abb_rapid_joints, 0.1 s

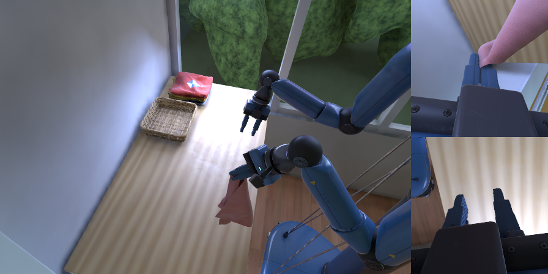R joints 12 4 101 24 -100 -104, 485 -213 207, 14 37 -92, 98 9 19, 38. L joints -16 -5 139 -8 -96 -111, 469 134 384, 63 -4 -78, -64 55 -54, 5. Torso joints 840. Base. Camera 433 581 1036, 19 -63 -75, -95 -31 3
T_ROB_R: MoveAbsJ [12.1,4.5,100.6,23.5,-100.3,-104.5], vmax, fine, tool0;
T_ROB_R: g_MoveTo 37.8;
T_ROB_L: MoveAbsJ [-16.3,-4.6,139.5,-7.9,-96.4,-111.4], vmax, fine, tool0;
T_ROB_L: g_MoveTo 4.7;
Set_torso [839.7];
Set_base [0.0,0.0,0.0];

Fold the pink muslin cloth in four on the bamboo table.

T_ROB_R: MoveAbsJ [12.6,5.4,98.7,25.1,-99.6,-104.0], vmax, fine, tool0;
T_ROB_L: MoveAbsJ [-17.6,-3.4,138.7,-8.9,-96.6,-115.9], vmax, fine, tool0;
T_ROB_L: g_MoveTo 0.5;
Set_base [0.0,-0.1,0.0];
